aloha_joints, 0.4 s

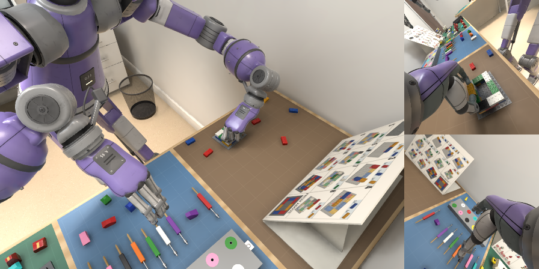R joints 69 62 -34 143 -129 97 -119, 418 -206 225, 0 0 -100, 100 0 0, 96, tips 15 -12 123, 21 106 124, 4 106 125, -13 107 122. L joints 67 46 -50 88 93 -79 -78, 447 180 22, -1 1 -100, 25 97 0, 16, tips 16 -25 107, 17 -67 108, 7 -45 63, -10 -43 56. Torso joints 405. Base. Camera 658 -331 655, -37 55 -75, 85 52 -4
[1.171, 0.805, -0.877, 1.538, 1.631, -1.372, -1.366, 0.17, 0.016, -0.025, 0.107, 0.017, -0.067, 0.108, 0.007, -0.045, 0.063, -0.010, -0.043, 0.056, 1.207, 1.084, -0.592, 2.501, -2.256, 1.684, -2.086, 1.00, 0.015, -0.012, 0.123, 0.021, 0.106, 0.124, 0.004, 0.106, 0.125, -0.013, 0.107, 0.122, 0.405, 0.000, 0.000, 0.000]

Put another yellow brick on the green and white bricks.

[1.172, 0.810, -0.874, 1.552, 1.635, -1.377, -1.355, 0.01, 0.016, -0.032, 0.104, 0.018, -0.058, 0.104, 0.007, -0.045, 0.063, -0.010, -0.043, 0.056, 1.207, 1.084, -0.592, 2.502, -2.256, 1.684, -2.085, 1.00, 0.015, -0.012, 0.123, 0.021, 0.106, 0.124, 0.004, 0.106, 0.125, -0.013, 0.107, 0.122, 0.405, 0.000, 0.000, 0.000]
